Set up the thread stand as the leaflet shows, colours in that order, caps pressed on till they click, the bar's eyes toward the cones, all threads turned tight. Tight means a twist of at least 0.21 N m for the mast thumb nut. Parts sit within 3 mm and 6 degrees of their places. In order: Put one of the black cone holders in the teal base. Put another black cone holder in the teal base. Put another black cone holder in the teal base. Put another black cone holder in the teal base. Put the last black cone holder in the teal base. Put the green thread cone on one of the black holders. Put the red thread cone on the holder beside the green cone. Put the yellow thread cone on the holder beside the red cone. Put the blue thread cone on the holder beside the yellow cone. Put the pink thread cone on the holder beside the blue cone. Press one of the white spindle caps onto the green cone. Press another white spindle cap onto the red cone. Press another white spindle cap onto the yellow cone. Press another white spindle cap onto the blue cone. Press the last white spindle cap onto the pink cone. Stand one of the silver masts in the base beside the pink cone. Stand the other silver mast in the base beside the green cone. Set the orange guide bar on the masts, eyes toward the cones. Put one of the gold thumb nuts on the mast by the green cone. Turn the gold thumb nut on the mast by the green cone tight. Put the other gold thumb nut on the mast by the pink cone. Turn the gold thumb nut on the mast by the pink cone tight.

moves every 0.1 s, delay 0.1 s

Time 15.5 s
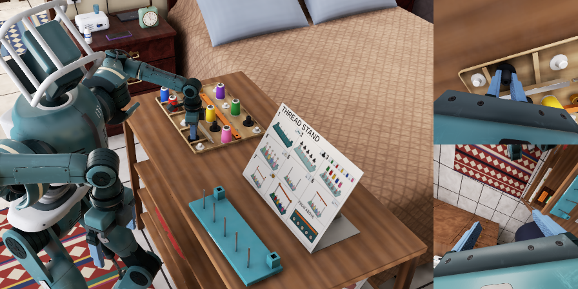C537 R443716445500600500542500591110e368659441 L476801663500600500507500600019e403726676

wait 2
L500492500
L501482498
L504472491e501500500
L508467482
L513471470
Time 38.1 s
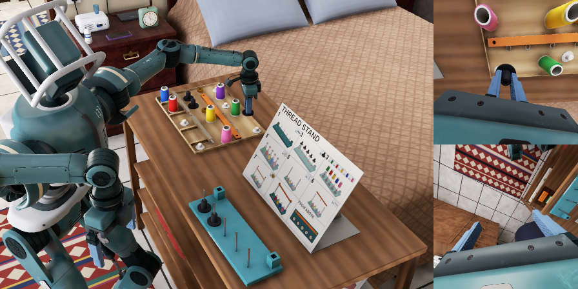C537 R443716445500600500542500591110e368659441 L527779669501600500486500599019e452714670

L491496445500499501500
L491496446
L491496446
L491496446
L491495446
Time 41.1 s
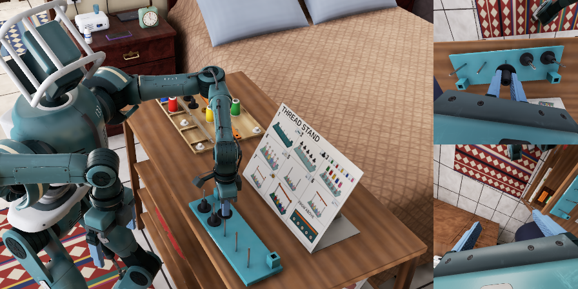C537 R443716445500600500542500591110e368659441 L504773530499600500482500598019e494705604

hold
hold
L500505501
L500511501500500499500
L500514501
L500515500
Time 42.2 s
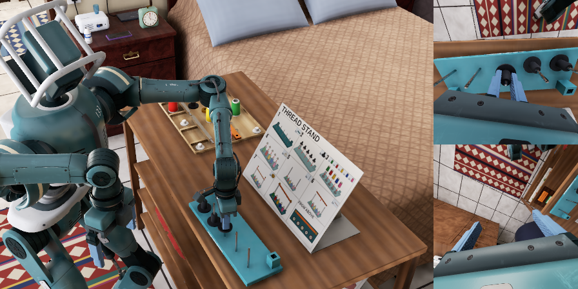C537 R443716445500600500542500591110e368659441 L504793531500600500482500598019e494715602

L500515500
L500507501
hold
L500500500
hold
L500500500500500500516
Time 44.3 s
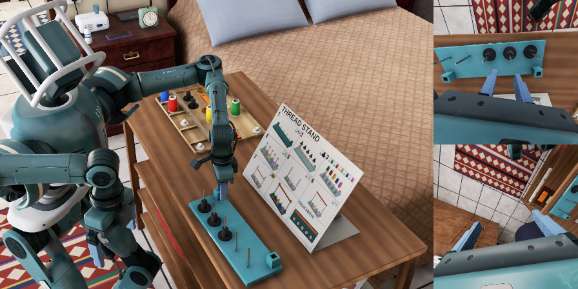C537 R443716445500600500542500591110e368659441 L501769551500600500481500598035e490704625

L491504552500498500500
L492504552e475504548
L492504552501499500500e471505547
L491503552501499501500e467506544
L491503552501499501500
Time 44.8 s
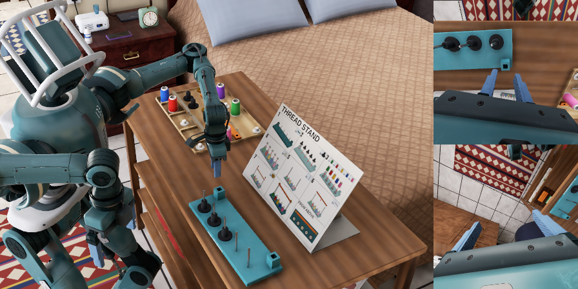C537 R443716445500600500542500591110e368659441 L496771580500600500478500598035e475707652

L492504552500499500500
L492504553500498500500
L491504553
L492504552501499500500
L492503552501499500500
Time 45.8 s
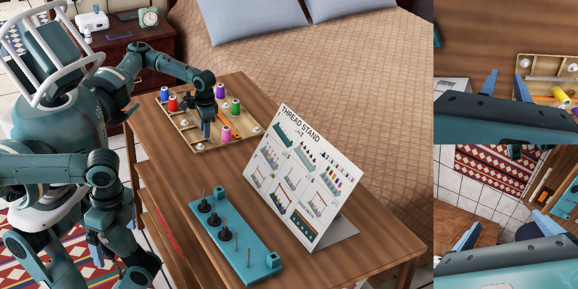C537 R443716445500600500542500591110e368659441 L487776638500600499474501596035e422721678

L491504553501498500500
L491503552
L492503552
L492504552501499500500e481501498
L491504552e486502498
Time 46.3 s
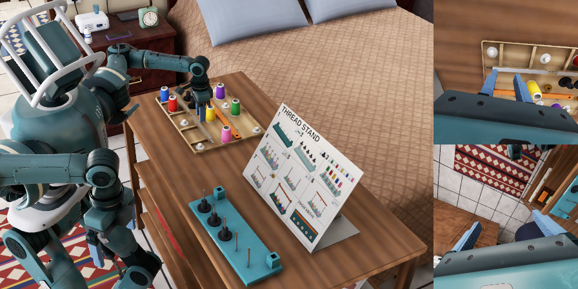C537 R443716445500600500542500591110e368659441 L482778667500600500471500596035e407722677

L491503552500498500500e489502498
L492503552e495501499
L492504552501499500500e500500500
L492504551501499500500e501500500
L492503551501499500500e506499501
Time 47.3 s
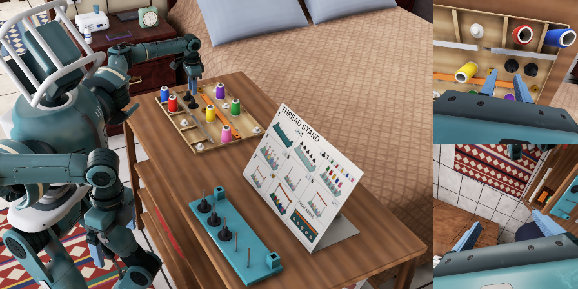C537 R443716445500600500542500591110e368659441 L473783721500600499467501594035e411722678

L500512507
L500508502
hold
L500500500
hold
hold
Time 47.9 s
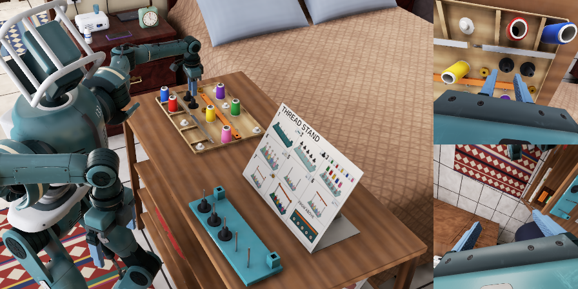C537 R443716445500600500542500591110e368659441 L473786722500600500467500594035e412723678

L501510501
L501520502
L500526502500499499500
L500529501
L500524500500500500500
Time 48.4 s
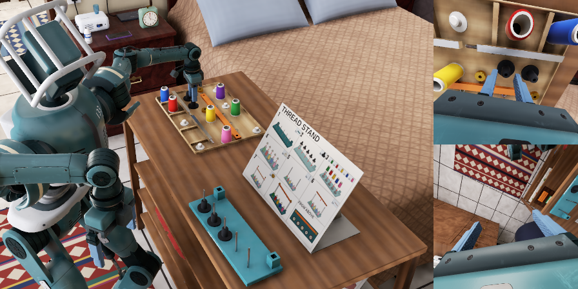C537 R443716445500600500542500591110e368659441 L473797722501600500466500594035e414727677

L501516500
hold
L500502500
hold
L500500500500500500465
hold
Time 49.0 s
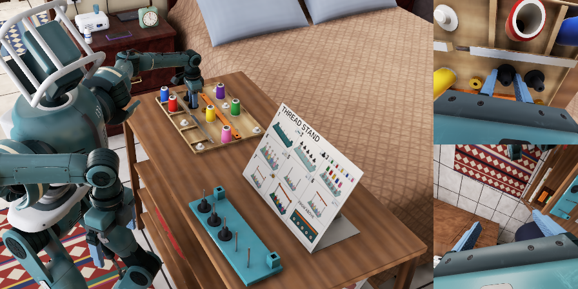C537 R443716445500600500542500591110e368659441 L474801722501600500466500594035e416728677

hold
hold
hold
hold
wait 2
L500492500
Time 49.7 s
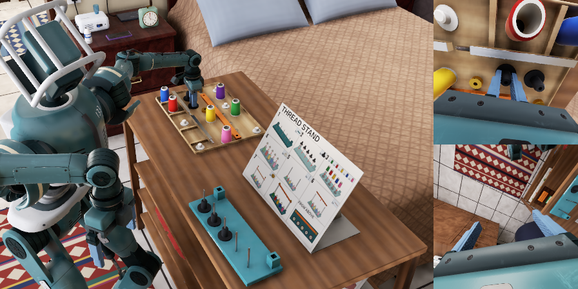C537 R443716445500600500542500591110e368659441 L474801722501600500466500594020e415728677

L500482499
L500469497
L502460492
L504462480
L506471468e484496499
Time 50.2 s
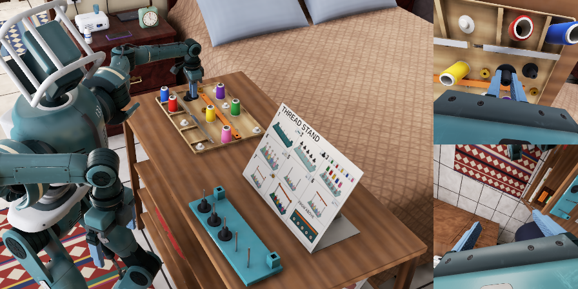C537 R443716445500600500542500591110e368659441 L475783716501600500466500594020e410722678

L508482457
L510492449499499500500
L511496446
L511497445
L511497445e501502500
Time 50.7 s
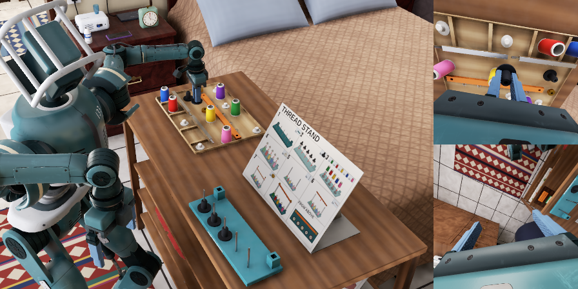C537 R443716445500600500542500591110e368659441 L480778688500600500465500594020e405722677

L511497445500499500500e506504500
L511497446e510502501
L511497446e515499502
L511497445e520499502
L511496446499500500500e523498502
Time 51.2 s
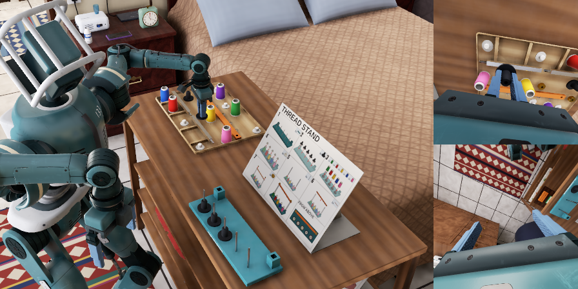C537 R443716445500600500542500591110e368659441 L485776660500600501465499594020e411722678

L511496446e529497501
L510497446e535496499
L510497446499499500500
L511496446
L511496446
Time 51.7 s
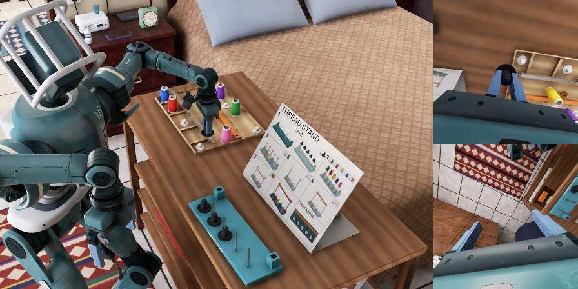C537 R443716445500600500542500591110e368659441 L491774630500600500464500593020e431719677

L511496445
L510496446
L510496446
L511496446500499500500
L511497446e548485467
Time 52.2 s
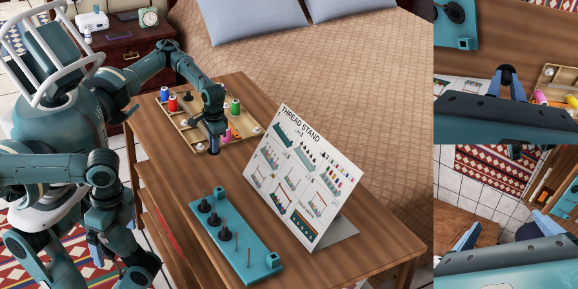C537 R443716445500600500542500591110e368659441 L496772600500600501463499593020e460712666

L511497446
L511495447
L510496446499500500500
L510496446499499500500
L510496445e529491451
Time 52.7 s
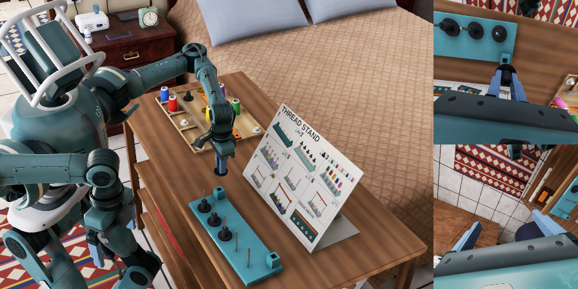C537 R443716445500600500542500591110e368659441 L502770570499600501462499593020e482706642

L510496446e524490451
L511496446
L511496446
L510496446
L510496447
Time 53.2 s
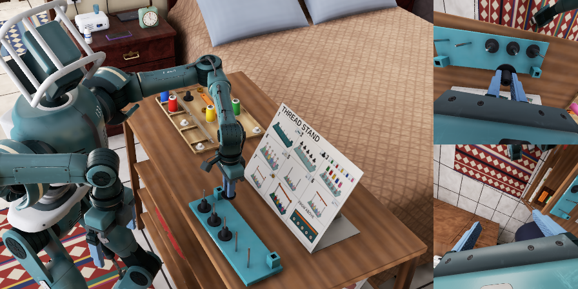C537 R443716445500600500542500591110e368659441 L508768540499600501462499592020e493703613

L510497448499499500500
L510498450e500500449
L508502460
L506507473500500499500
L504513486
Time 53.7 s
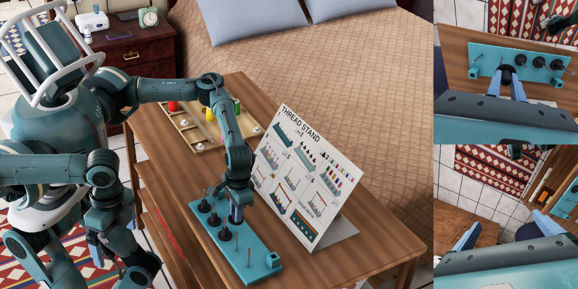C537 R443716445500600500542500591110e368659441 L512769516499600500461499592020e493705589

L502515494
L501510499
hold
hold
hold
hold
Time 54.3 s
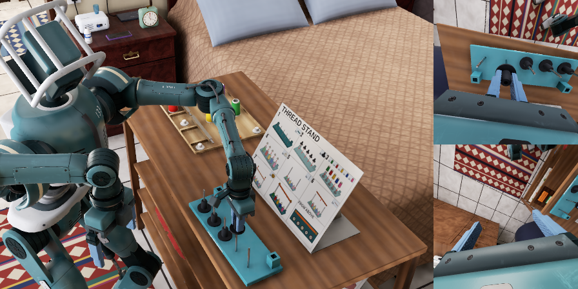C537 R443716445500600500542500591110e368659441 L512773515499600500461500592020e493707587

L499504501
L499509501499500499500
L499511501
L499510501
L500514501
L500521500
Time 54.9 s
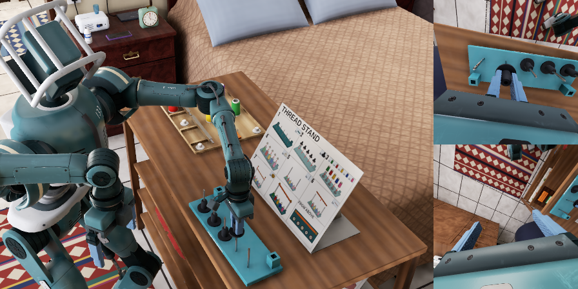C537 R443716445500600500542500591110e368659441 L512778515500600499461501592020e493710588

L500527500
L500530500e499512496
L500528500
L500525500
L500519500
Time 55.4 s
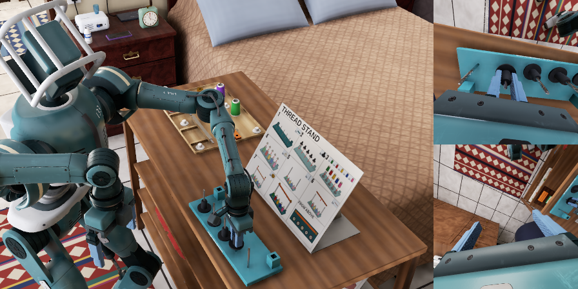C537 R443716445500600500542500591110e368659441 L512794515500600499461501592020e493718585

L500511500
L500505500
hold
hold
L500499500500500500515
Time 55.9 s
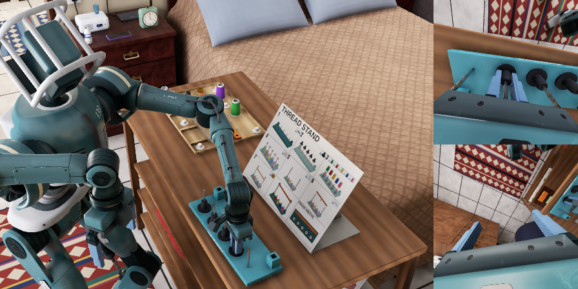C537 R443716445500600500542500591110e368659441 L512797515500600499461501592020e493719585

hold
hold
hold
L500499500
L500493500
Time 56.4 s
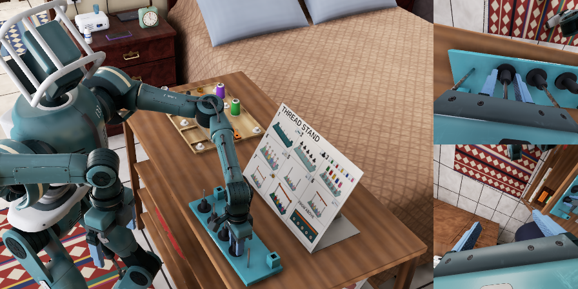C537 R443716445500600500542500591110e368659441 L512797515500600499461501592035e493719585

L500484500
L500470500
Re500501500 L500458501e502476505
L499453505e502474509
L497456512e502477515
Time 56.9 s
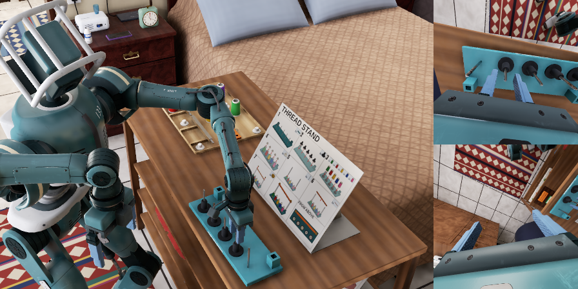C537 R443716445500600500542500591110e368659441 L512779516501600499461501592035e493710589

L495467525e502480528
L492480537501499500500
L490493546501499499500
L489501551501499499500
L489503553
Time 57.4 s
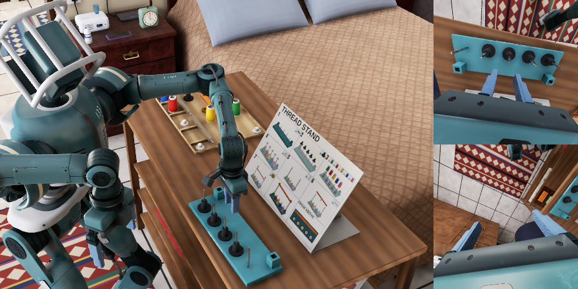C537 R443716445500600500542500591110e368659441 L507769537502600500460501592035e493703611

L489504554501499500500e489498551
L489504554501499499500
L488503553501499499500
L488503553501499499500
L489503554502499499500
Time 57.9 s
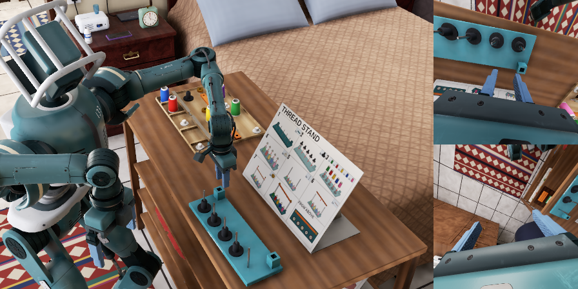C537 R443716445500600500542500591110e368659441 L500771570504600501458501591035e484704640

L489504554
L489504553501499500500
L489503553501498500500
L488503553501498499500
L488503553
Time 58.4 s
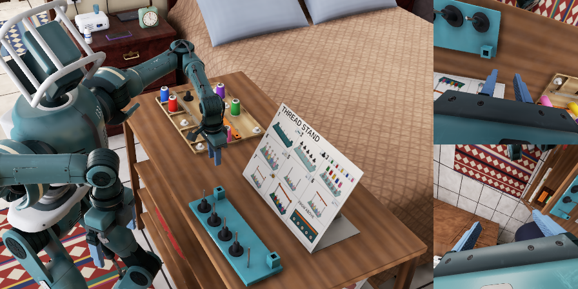C537 R443716445500600500542500591110e368659441 L495773597506600502456500590035e462711664

L489503554501499499500
L489504554502499499500
L488504554e443519519
L488503553501499500500
L488503553501498499500
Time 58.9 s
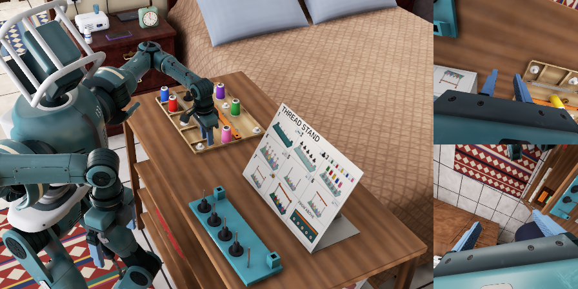C537 R443716445500600500542500591110e368659441 L489775626507600503455500589035e430720677

L489503554
L489503553501499499500e454508500
L488503553501499499500e459507497
L488503553501499499500e463504496
L489503554501499499500e470502495
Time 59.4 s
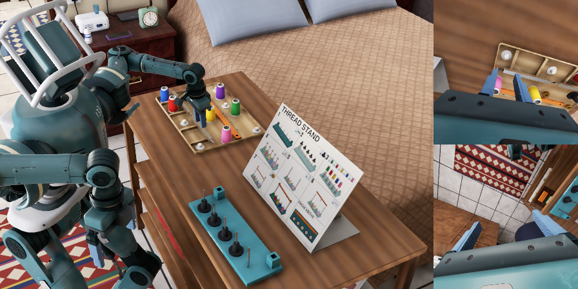C537 R443716445500600500542500591110e368659441 L481777659510599505452500588035e405724677

L489503553501499499500e474501495
L488503553501499499500e480501495
L488503553502499499500e485503495
L489503553
L489504553501499499500
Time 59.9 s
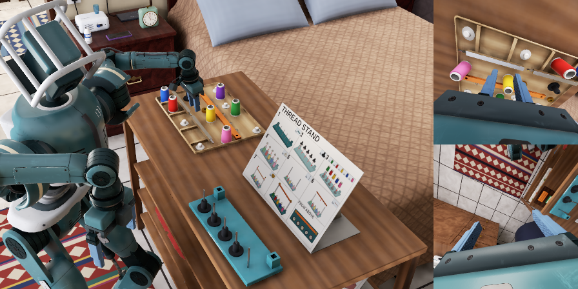C537 R443716445500600500542500591110e368659441 L475779689511599506451500587035e395725674

L488504553
L489503553501499499500e501502500
L489502553501499499500e505503501
L489503553501499499500e510501503
L490503552501499499500e514499504
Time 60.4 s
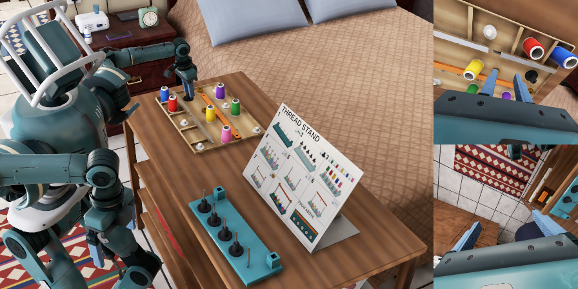C537 R443716445500600500542500591110e368659441 L469780715513599507449500586035e396725675

L490503549501499499500e517500504
L493504541501499499500
L496506531501499499500
L498510518
L500512508
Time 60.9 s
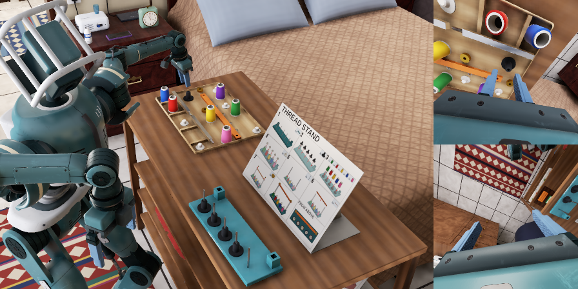C537 R443716445500600500542500591110e368659441 L465784736515599508448501585035e405726676

L502508503
L501503501501500500500
hold
hold
hold
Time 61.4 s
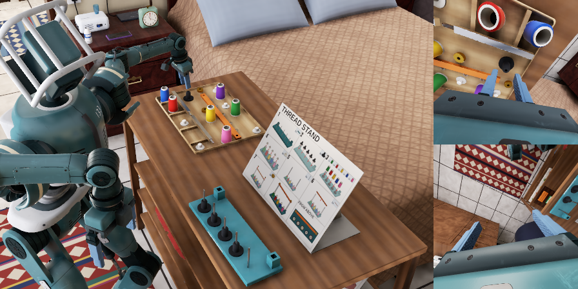C537 R443716445500600500542500591110e368659441 L466786736515599509448500585035e406727676

L502509501
L503519502500499499500
L504526503
L504529504
L504523503
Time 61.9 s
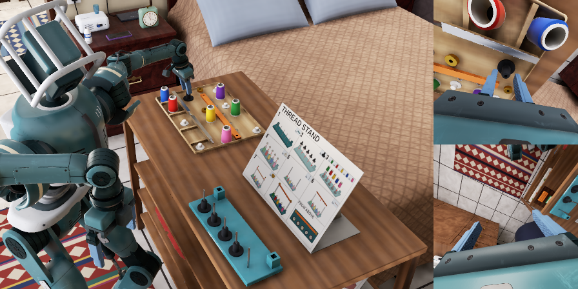C537 R443716445500600500542500591110e368659441 L467796737515598509447500585035e410731676

L503515501
L501507500
L500502500
hold
L500500500500500500465
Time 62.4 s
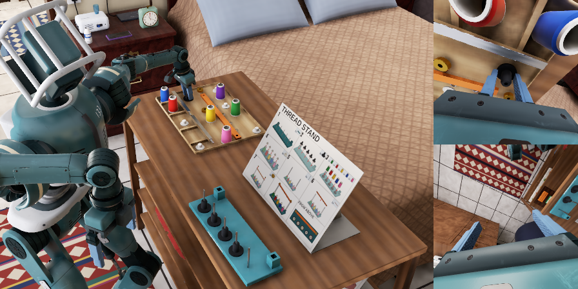C537 R443716445500600500542500591110e368659441 L468800738515598509447500585033e412733676

hold
hold
hold
hold
hold
L500492500
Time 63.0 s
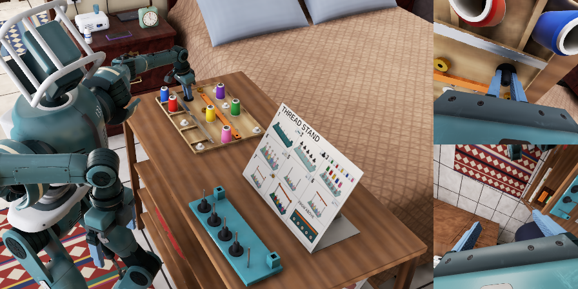C537 R443716445500600500542500591110e368659441 L468800738515598509447500585019e412733676

L500482500
L501470497
L502461492
L504462481
L507471470500500499500
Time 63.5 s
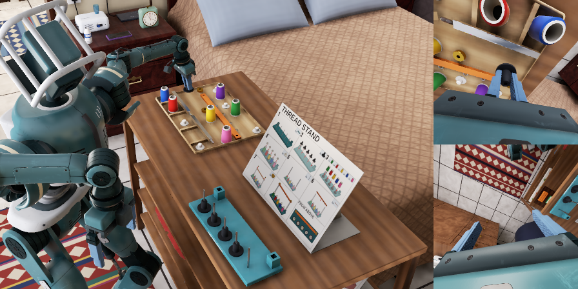C537 R443716445500600500542500591110e368659441 L469784733515598509447500585019e406726676

L510482459
L511491451500500500500
L512496447
L512498446e490503497
L512498447499499500500e495504498
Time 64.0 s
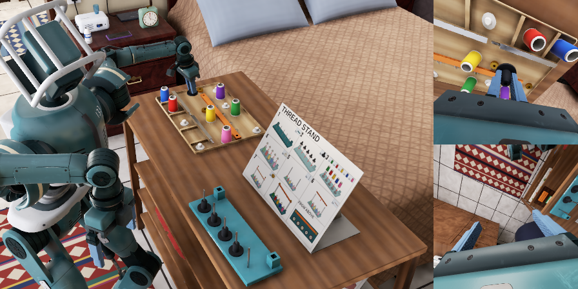C537 R443716445500600500542500591110e368659441 L475778707516598510447499585019e395725674

L512498447e498502499
L512498446e502502500
L513498446
L513497447
L512497447
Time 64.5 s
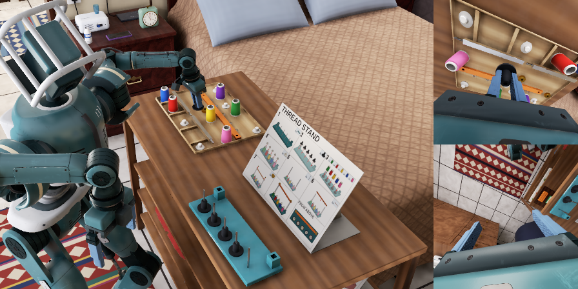C537 R443716445500600500542500591110e368659441 L482776675516598510446500584019e397725675

L512497447e519499505
L512497447499499500500e525500505
L512497447e531501504
L512497447
L512497447
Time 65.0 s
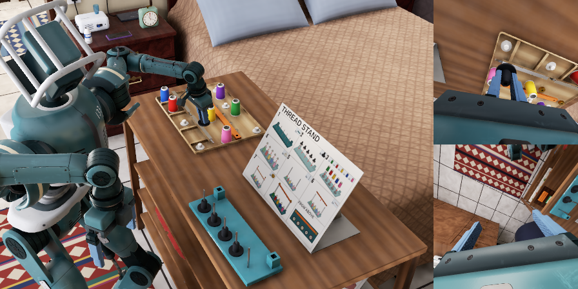C537 R443716445500600500542500591110e368659441 L488775645515598510446500584019e412724678

L512497447
L512497447
L512496447
L512497447499499500500
L512497447
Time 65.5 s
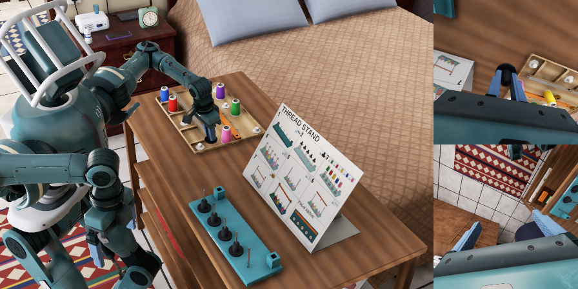C537 R443716445500600500542500591110e368659441 L494773618515598510445500584019e442717674

L512496447
L512496447
L512496447e551483463
L512497447e547481459
L513496447500499500500
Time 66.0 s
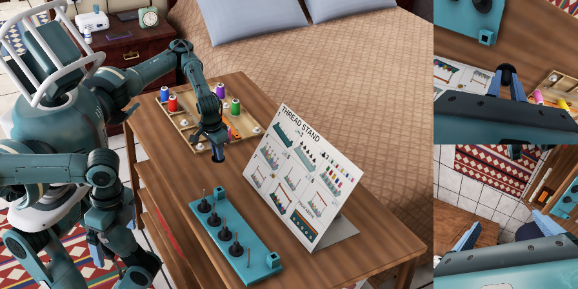C537 R443716445500600500542500591110e368659441 L500771589515598510445500583019e472707656

L512496447
L511497447
L511497447
L512497447
L512496447499500500500e517493450
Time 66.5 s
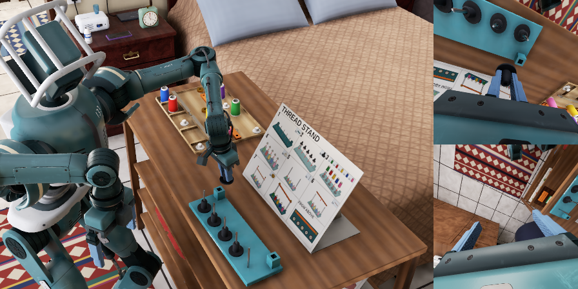C537 R443716445500600500542500591110e368659441 L507769560514598510444499583019e489703628

L512496447
L512496447
L511497448
L512497448
L512497447
